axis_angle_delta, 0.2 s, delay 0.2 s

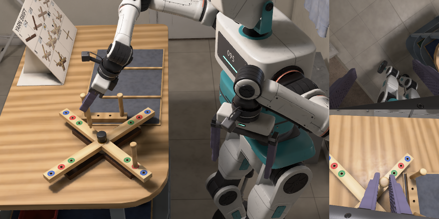R 593 -159 182, 45 -27 -85, -51 -86 1, 21. L 310 391 321, 0 0 -100, 67 -74 0, 128. Base. Camera 789 1193 1287, -25 -72 -65, -94 35 -3

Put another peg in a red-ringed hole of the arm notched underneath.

right position: 7.7 8.6 0.0; rotation: 0.02 -0.03 1.00 17.4; gripper: 0.0
left position: 0.0 0.0 0.0; rotation: -1.00 0.04 0.03 0.1
base: 0.0 0.0 0.0
